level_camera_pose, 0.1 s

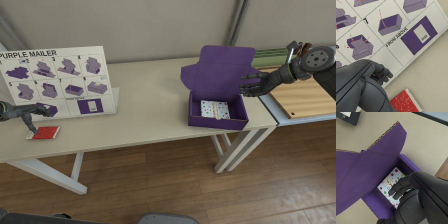R 282 354 434, -94 26 24, 31 92 22, 45, tips 13 11 105, 18 68 106, 4 68 105, -10 69 102, -24 71 92. L -503 481 340, 14 99 -10, -3 -9 -100, 75, tips 12 5 104, 18 -83 105, 4 -83 105, -10 -83 102, -24 -82 89. Base. Head 5 50. Camera 1380, 0 77 64, 100 0 0
R570588359406526524531592522045t500500500i500500500m500500500r500500500l500500500 L374620335514599490497491400075t500500500i500500500m500500500r500500500l500500500 B500500500 E500500

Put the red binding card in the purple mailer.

Rt500499500r500499500 L363625334501600499503499400075m500499501l500499499
